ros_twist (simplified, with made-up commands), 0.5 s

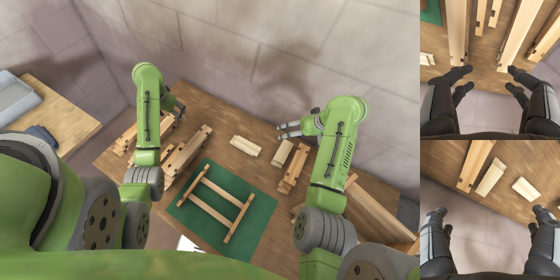R 557 -234 217, 33 9 -94, -27 96 0, 126, tips 18 -82 142, 18 82 142, -18 82 142, -18 -82 142. L 549 284 199, 25 -3 -97, 14 99 0, 61, tips 18 39 146, 18 -39 147, -18 -39 147, -18 39 147. Base. Head 13 60. Camera 97 15 844, 48 11 -87, 22 -97 0

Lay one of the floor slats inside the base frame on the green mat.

right_twist: {linear: {x: 0.014, y: -0.008, z: -0.124}, angular: {x: -0.17, y: 0.29, z: 0.89}}
right_gripper: {position: 0.126}
right_thumb: {thumb_x: 0.000, thumb_y: 0.000, thumb_z: 0.000}
right_index: {index_x: 0.000, index_y: 0.000, index_z: 0.000}
right_middle: {middle_x: 0.000, middle_y: 0.000, middle_z: 0.000}
right_ring: {ring_x: 0.000, ring_y: 0.000, ring_z: 0.000}
left_twist: {linear: {x: -0.011, y: 0.137, z: -0.149}, angular: {x: 0.10, y: 0.45, z: -0.35}}
left_gripper: {position: 0.062}
left_thumb: {thumb_x: 0.000, thumb_y: 0.000, thumb_z: 0.000}
left_index: {index_x: 0.000, index_y: 0.000, index_z: 0.000}
left_middle: {middle_x: 0.000, middle_y: 0.000, middle_z: 0.000}
left_ring: {ring_x: 0.000, ring_y: 0.000, ring_z: 0.000}
cmd_vel: {linear: {x: 0.000, y: 0.000}, angular: {z: 0.000}}
head: {pan: 0.00, tilt: 0.00}
